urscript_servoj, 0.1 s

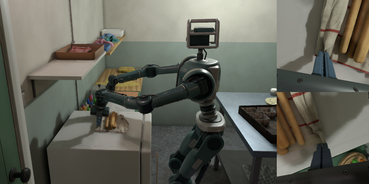R joints 79 14 -85 51 -103 63 123, 670 -81 58, 33 19 -92, 94 5 35, 2. L joints 73 22 -70 54 69 -81 -54, 636 177 45, 16 -9 -98, -98 -12 -14, 2. Torso joints 407. Base. Camera 203 1672 773, 12 -94 -32, -99 -12 0
servoj([1.3837, 0.2455, -1.4813, 0.8964, -1.7961, 1.1022, 2.1511]) # right
rq_move(251) # right
servoj([1.2656, 0.3798, -1.2168, 0.9467, 1.2059, -1.4112, -0.9483]) # left
rq_move(250) # left
set_torso([0.407])
set_base([0.000, 0.000, 0.0000])

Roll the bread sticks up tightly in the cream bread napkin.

servoj([1.3910, 0.2580, -1.4701, 0.9134, -1.7685, 1.1355, 2.1402]) # right
rq_move(245) # right
servoj([1.2703, 0.4020, -1.1952, 0.9739, 1.2321, -1.4354, -0.9494]) # left
rq_move(245) # left
set_base([0.000, 0.000, -0.0005])
